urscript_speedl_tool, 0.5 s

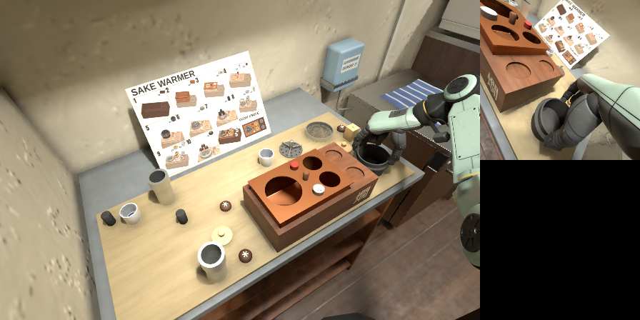R 361 573 554, -2 100 1, -82 -2 57, 55, tips 20 5 149, 19 105 150, 8 52 83, -13 49 74. Base. Camera 651, -5 72 69, 100 7 0

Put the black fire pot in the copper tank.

speedl(in_tool([0.010, 0.022, -0.145, 0.00, 0.00, -0.05]), a=5)
rq_move(166)
set_thumb([0.000, 0.000, 0.000])
set_index([0.000, 0.000, 0.000])
set_middle([0.002, 0.000, -0.009])
set_ring([0.000, 0.002, -0.005])
set_base([0.000, 0.000, 0.000])
